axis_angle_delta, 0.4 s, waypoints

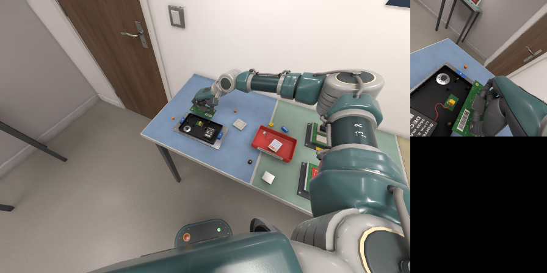R 617 -101 59, 3 2 -100, 61 79 3, 17, tips 17 23 107, 17 68 108, 6 44 65, -9 41 57, -21 40 52. Base. Head -11 57. Camera 124 -18 587, 54 -10 -84, -19 -98 0

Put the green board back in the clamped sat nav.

position: -4.1 3.2 -2.0; rotation: 0.94 0.33 -0.08 0.6; gripper: 0.3; thumb: 0.0 0.9 -0.3; index: 0.2 -0.9 -0.4; middle: 0.0 0.1 -0.2; ring: 0.0 0.0 0.0; little: 0.0 0.0 0.0
base: 0.0 0.0 0.0
